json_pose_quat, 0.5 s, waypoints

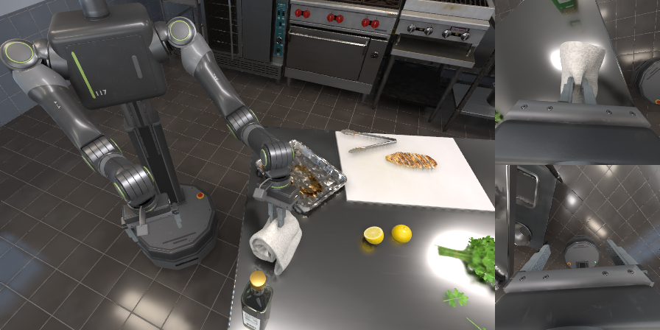R 601 8 146, 0 0 -100, 0 -100 0, 110. L 696 330 150, 30 -7 -95, -81 -54 -22, 15. Camera 1060 115 834, -64 23 -73, 35 94 -1
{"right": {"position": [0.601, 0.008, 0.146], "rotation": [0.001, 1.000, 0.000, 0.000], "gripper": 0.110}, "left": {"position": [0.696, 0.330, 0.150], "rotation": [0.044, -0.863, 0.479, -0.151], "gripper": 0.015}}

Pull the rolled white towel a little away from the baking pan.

{"right": {"rotation": [0.000, 1.000, 0.000, 0.000]}, "left": {"position": [0.696, 0.299, 0.158], "rotation": [-0.038, -0.697, 0.704, -0.132], "gripper": 0.009}}
